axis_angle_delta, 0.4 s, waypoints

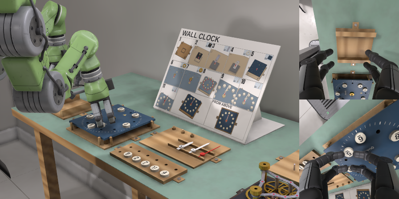R 399 -2 43, 16 -10 -98, 53 84 0, 17, tips 19 -17 131, 18 16 132, -18 10 129, -18 -10 129. L 426 305 94, 0 0 -100, 100 0 0, 80, tips 18 48 147, 18 -48 147, -18 -48 146, -18 48 146. Base. Camera -297 -1075 588, 59 73 -35, 76 -64 -6

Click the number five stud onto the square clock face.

right position: 0.0 0.0 -0.3; rotation: 0.41 -0.01 -0.91 1.1; gripper: 0.3; thumb: 0.0 0.7 -0.3; index: 0.0 -1.1 -0.5; middle: 0.0 -0.5 -0.3; ring: 0.0 0.5 -0.3
left position: 0.0 0.0 0.0; rotation: 0.24 -0.63 -0.74 0.5; gripper: 8.0; thumb: 0.0 0.0 0.0; index: 0.0 0.0 0.0; middle: 0.0 0.0 0.0; ring: 0.0 0.0 0.0
base: 0.1 -0.1 0.0
